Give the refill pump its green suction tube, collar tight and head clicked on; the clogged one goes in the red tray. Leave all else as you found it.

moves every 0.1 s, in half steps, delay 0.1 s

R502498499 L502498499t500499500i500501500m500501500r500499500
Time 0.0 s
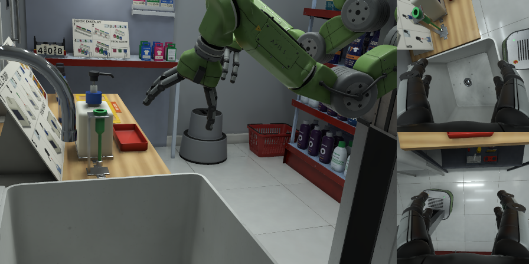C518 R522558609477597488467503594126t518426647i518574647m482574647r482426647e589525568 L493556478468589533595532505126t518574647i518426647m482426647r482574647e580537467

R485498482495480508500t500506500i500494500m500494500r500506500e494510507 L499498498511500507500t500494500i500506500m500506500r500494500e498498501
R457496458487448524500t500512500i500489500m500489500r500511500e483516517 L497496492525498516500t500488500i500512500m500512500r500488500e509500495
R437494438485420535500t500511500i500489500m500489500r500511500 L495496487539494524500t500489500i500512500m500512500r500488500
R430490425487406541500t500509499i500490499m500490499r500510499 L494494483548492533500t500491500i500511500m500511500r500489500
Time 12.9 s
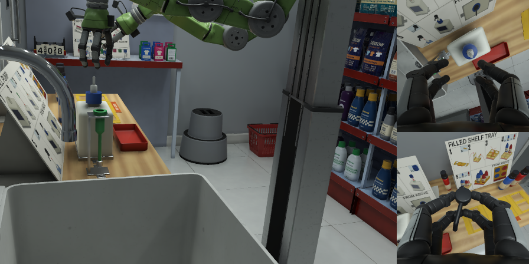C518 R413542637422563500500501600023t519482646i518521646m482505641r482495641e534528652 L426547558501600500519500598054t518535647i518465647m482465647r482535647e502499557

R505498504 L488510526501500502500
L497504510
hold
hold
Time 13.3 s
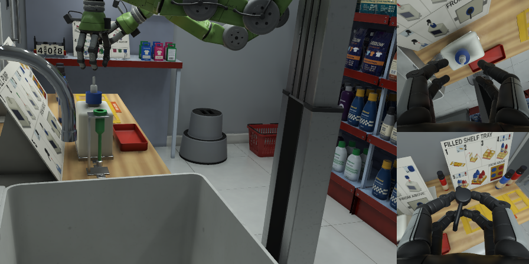C518 R414541638422563501501500600023t519482646i518521646m482505641r482495641e534528652 L425549561500600500519500598054t518535647i518465647m482465647r482535647e501500559

hold
hold
hold
R504496499 L502498499
hold
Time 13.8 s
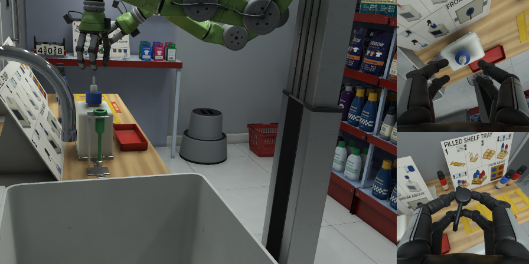C518 R414541638422563501501500600023t519482646i518521646m482505641r482495641e534528651 L424549561500600500519500598054t518535647i518465647m482465647r482535647e501500559

hold
hold
Re494510498 L502520499500508500500t500498500i500503500m500503500r500497500
L502544501500514500500t500492498i500512498m500512498r500488498
L504564501500520500500t500498500i500503500m500503500r500497500
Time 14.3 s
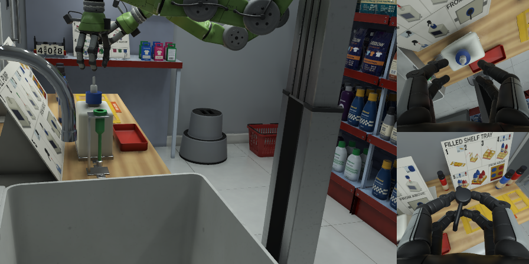C518 R414542638422563501501500600023t519482646i518521646m482505641r482495641e534530651 L425552561500600500522500597051t518534647i518466647m482466647r482534647e501503559

L504568501499524502500i500499500m500499500r500501500
L504568499499522502500
L504558499500516500500t500497500i500503500m500503500r500497500
L504546499500512500500t500491500i500510500m500510500r500490500
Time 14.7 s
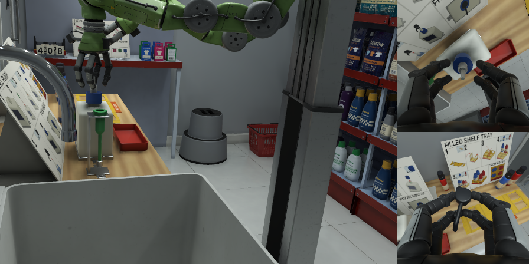C518 R414541638422563501501500600023t519482646i518521646m482505641r482495641e534529651 L424566561500600500537500593047t518532647i518468646m482468646r482531646e502509559

L502538499499508502500t500496499i500505499m500505499r500495499
L502520501501504502500t500484495i500521493m500521493r500479493
L504506501t500497500i500502500m500502500r500498500
Lt500500501i500501501m500501501r500499501
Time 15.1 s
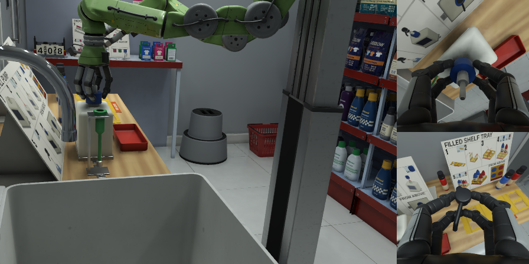C518 R414541638422563501501500600023t519482646i518521646m482505641r482495641e534529651 L425573561500600500542500591029t518523645i518477645m482477645r482523645e502512559

Lt500487496i500521493m500521493r500479493
Lt500473488i500539480m500540480r500461480
L502500501500494500500t500469484i500545474m500545474r500456474
L502500501500482500500t500472486i500541477m500541477r500460477
